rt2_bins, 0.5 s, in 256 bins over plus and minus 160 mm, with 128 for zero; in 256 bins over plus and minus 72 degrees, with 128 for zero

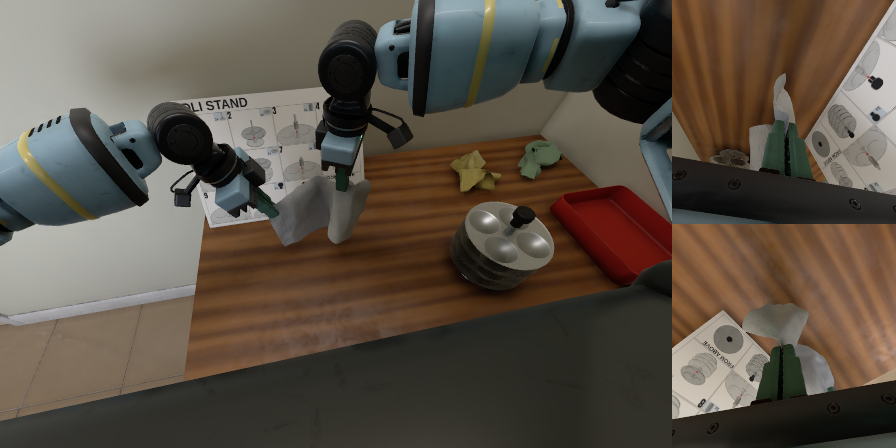R 501 -95 214, 2 3 -100, -90 44 0, 2. L 510 46 157, 1 -43 -90, 100 0 1, 2. Base. Camera 156 -14 562, 58 -12 -80, -20 -98 0

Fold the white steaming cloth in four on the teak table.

0 134 137 100 131 126 158 255 129 155 130 150 128 128 248 128 128 128
